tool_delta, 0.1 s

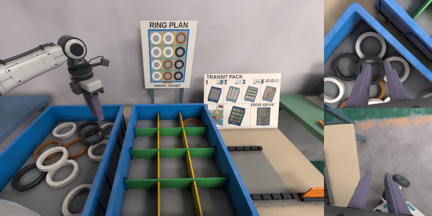R 520 337 -22, 0 100 0, -19 0 -98, 28. L -256 362 452, 2 100 2, 79 -1 -61, 28. Base. Camera 1291, 0 58 81, 100 0 0

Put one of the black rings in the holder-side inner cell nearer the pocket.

R500500500500501500500 L474477506500497500500
